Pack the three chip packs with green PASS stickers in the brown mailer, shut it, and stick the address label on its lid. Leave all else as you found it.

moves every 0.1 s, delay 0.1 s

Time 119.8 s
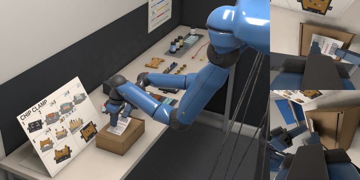C529 R482766656458551425522586546000e583722678 L471767639489599506547500588000e542725592

R501505501503500498500 L501516502500500500500
L501511501
L501506500
R501500500
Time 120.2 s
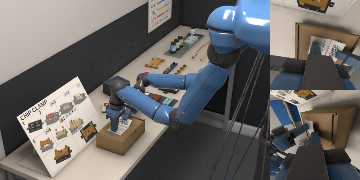C529 R483768656459555427524584549000e582721678 L471772640489599506547500588000e543725592

hold
L500506500
hold
R500500500500500500500
hold
hold
hold
R499500500
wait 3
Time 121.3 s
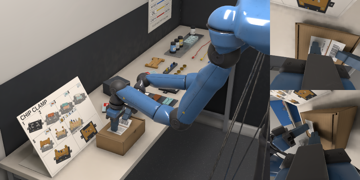C529 R483768656459555427524584549000e582721678 L471772640489599506547500588000e542725592

R499500501500500500514
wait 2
R499501501
hold
R501499503
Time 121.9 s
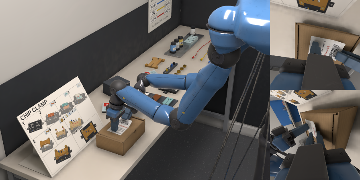C529 R483768656459555427524584549014e582721678 L471772640489599506547500588000e542725592

R504496506
R508491513
R511484520 L501505501
R515477528 L501502501
